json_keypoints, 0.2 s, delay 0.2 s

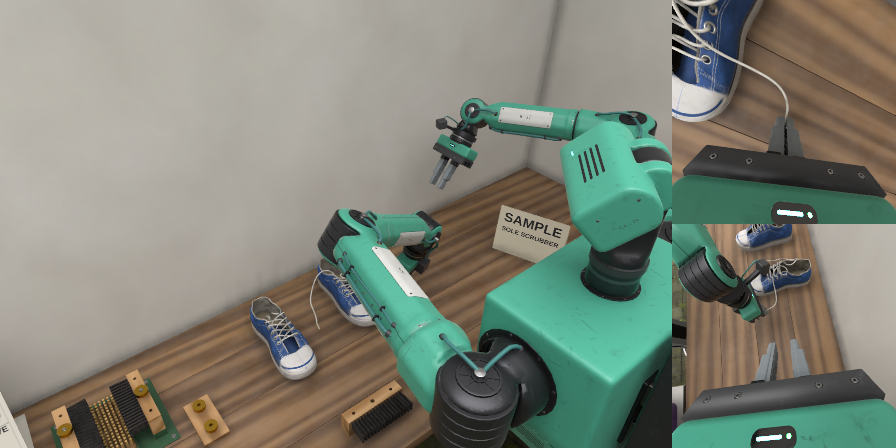R 690 -302 274, 2 57 -82, 100 -2 1, 20. L 625 -133 53, 24 4 -97, 25 -97 2, 2. Base. Camera -200 650 1073, 67 -46 -59, -58 -81 -3
{"right": {"points": [687.6, -370.4, 372.3, 670.1, -301.1, 273.9, 709.7, -302.0, 274.2]}, "left": {"points": [596.0, -137.7, 169.2, 627.3, -143.0, 53.0, 621.9, -122.1, 52.6]}, "base": [0.0, 0.0, 0.000]}

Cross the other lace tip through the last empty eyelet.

{"right": {"points": [687.2, -370.4, 372.1, 669.8, -301.2, 273.6, 709.3, -302.1, 273.9]}, "left": {"points": [593.0, -156.0, 159.4, 621.8, -150.6, 42.7, 611.3, -133.6, 42.6]}}
